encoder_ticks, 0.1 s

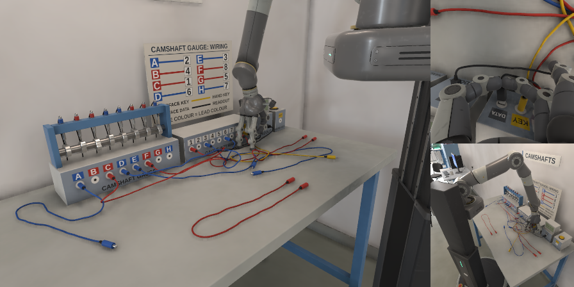R joints 51 63 2 96 -46 29 -83, 359 -460 892, -18 -17 -97, 46 86 -23, 0, tips 0 -12 158, 30 94 176, 0 7 160, -30 99 174. Torso joints 987. Base. Camera 230 698 1255, 25 -91 -33, -97 -25 -4
2631,2765,2067,3138,1521,2381,1101,0,0,-12,158,30,94,176,0,7,160,-30,99,174,987,0,0,2048

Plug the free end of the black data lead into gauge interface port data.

2610,2762,2060,3132,1524,2393,1121,0,0,-5,154,30,94,176,0,-4,153,-30,95,176,987,0,0,2048
